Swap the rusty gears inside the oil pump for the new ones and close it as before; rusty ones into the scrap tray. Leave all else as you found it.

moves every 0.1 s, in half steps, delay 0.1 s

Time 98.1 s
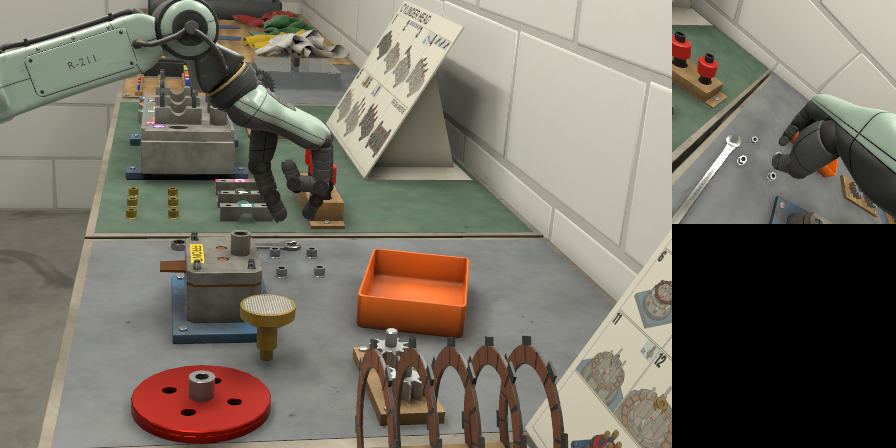C518 R492592546507600501599493514009t519537649i521577651m508552590r486549579e380553505

Rt500471503i502531503m498517541
Rt500458499i506538499m497550555
Rt500462496i506534496m500567545
Ri508520496m502550519
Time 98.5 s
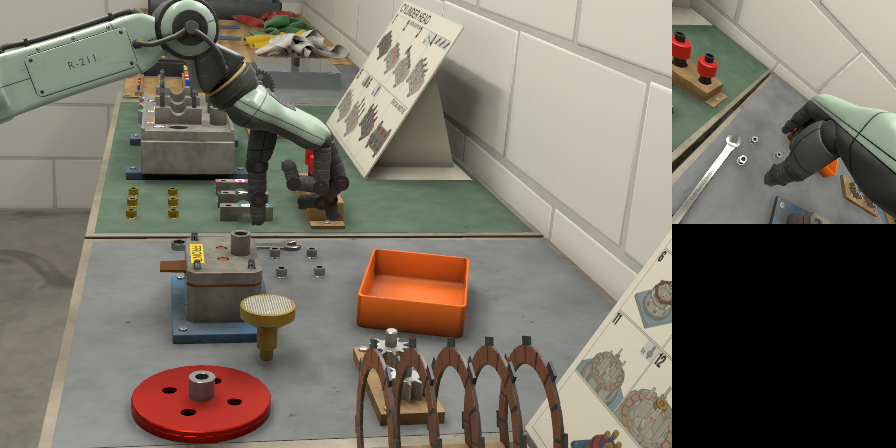C518 R492592546507600501599493514088t519497650i526613652m506596647r486549579e381553505

Ri505512497m503527503
Rm501512500
Rm500507500
hold
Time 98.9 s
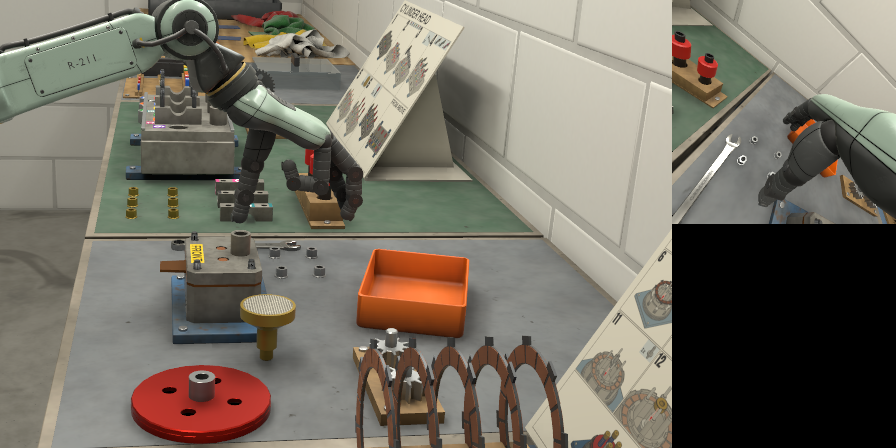C518 R492592546507600501599493514115t519488648i531625649m508625650r486549579e381553505

R498488493t500503501i500497501m500496500
R492464484t500505501i500495501
R480454460500500503500t500504501m500496500
R466458432501498506500t500505501i500496500m500496500
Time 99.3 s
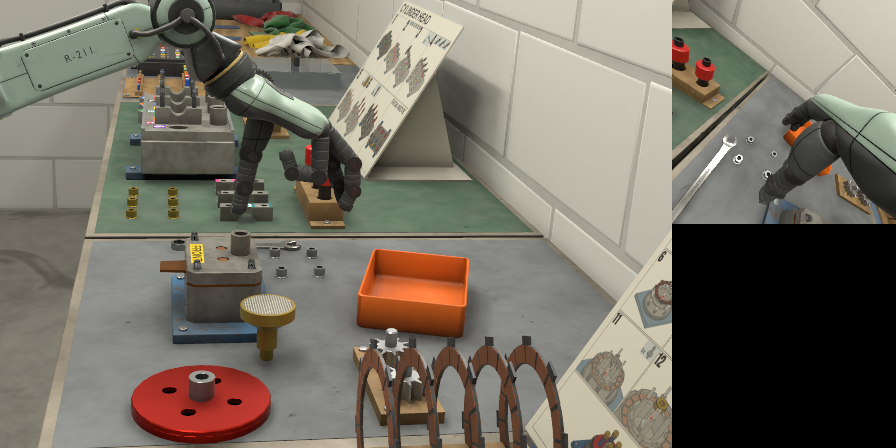C518 R490586542507600501599493514110t519492649i531620650m508621650r486549579e379554504

R456470412500500507500t500504500i500497500m500496500
R452480404498500506500t500503501i500501500m501500500
R452490404498500506500t500506501i500499500m500498500r500500498
R451500405498500506500t500500499r500500501
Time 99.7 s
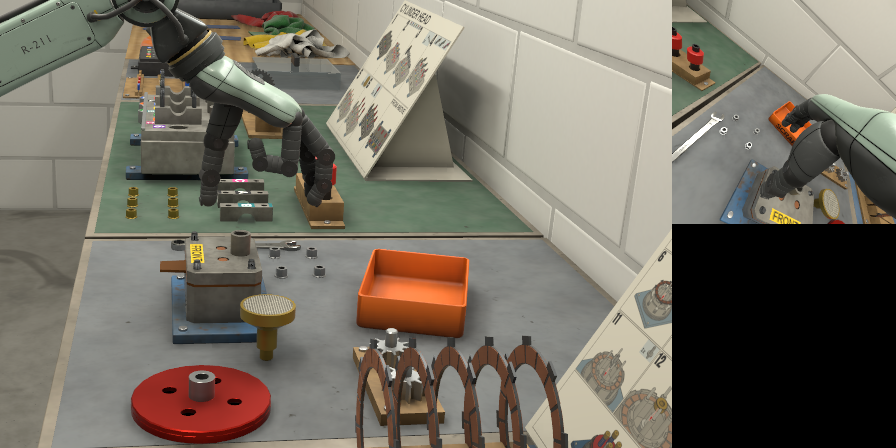C518 R480581522503600501599497515104t519496650i531619650m508619650r486549579e370555498

R459520419498500506500t500501500i500499500r500500501
R474548445t500504501i500497501m500496500r500500498
R486560472t500498500i500501500m500501500r500500501
R494552491499500502500t500502500i500499500m500499500r500500499
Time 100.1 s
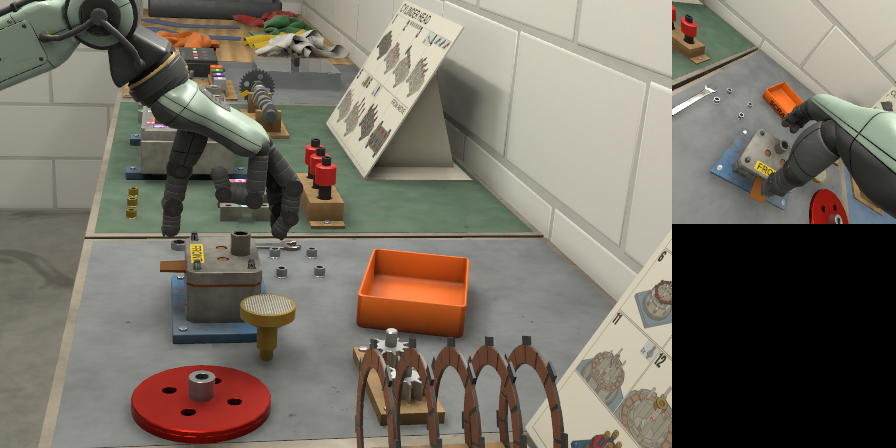C518 R473589509500600501599500515098t519499650i530616651m508615650r486549578e361556496

R498534499t500505500i500498500m500498500r500500498
R500514500t501510501i500496501m500495500
Rr500500496
Rt500492499i500502499m500503500r500500503
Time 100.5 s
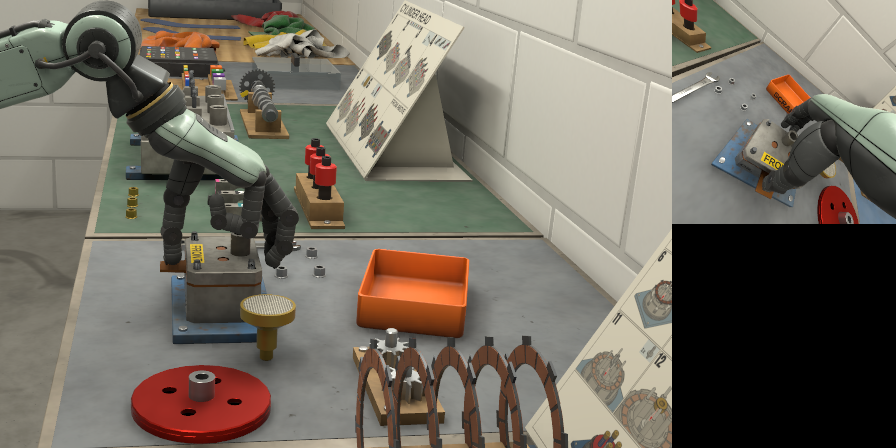C518 R473594509500600500599500515088t520506651i530614651m508612650r486549576e360556496

hold
Rt500495498m500496499
Rt500500499i500497500m500496500
Rt500502499i500496500m500495500
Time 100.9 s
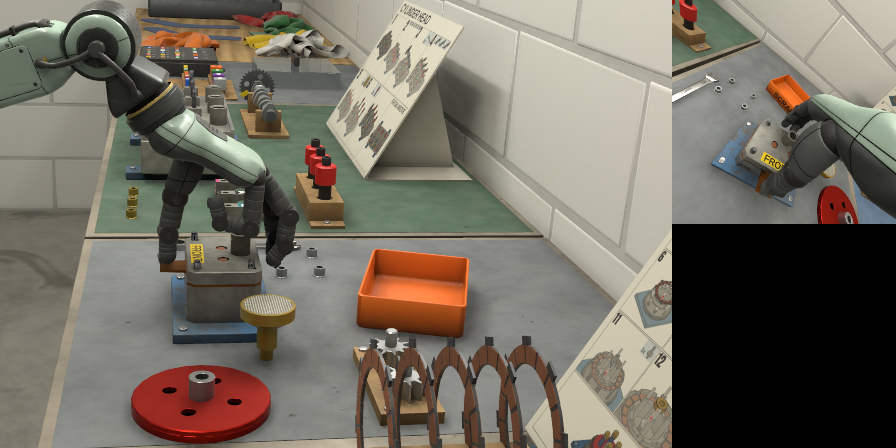C518 R473594509500600500599500515095t520499649i530614650m508611650r486549580e360556496

Rt500504500i500496500m500495500
Rt500505500i500496500
Rt500505500i500496500m500495500
Rt500505500i500496500m500495500
